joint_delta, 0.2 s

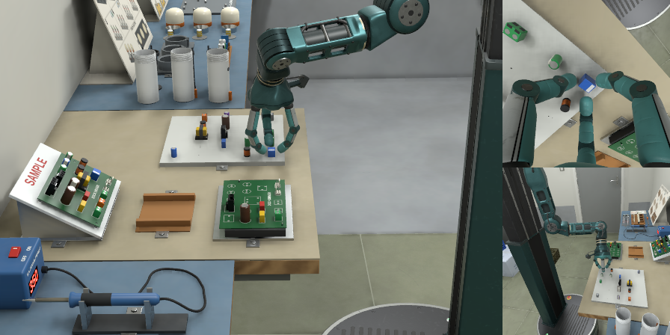R joints -25 -3 88 -40 -90 -81, 351 51 26, 0 0 -100, -32 95 0, 29, tips 0 -23 152, 20 11 153, -20 11 152. Torso joints 833. Base. Camera 115 1656 749, 15 -89 -43, -99 -16 -2

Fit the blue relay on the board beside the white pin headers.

R500502482500513511502t500500500i501500500m499500500 B500500500
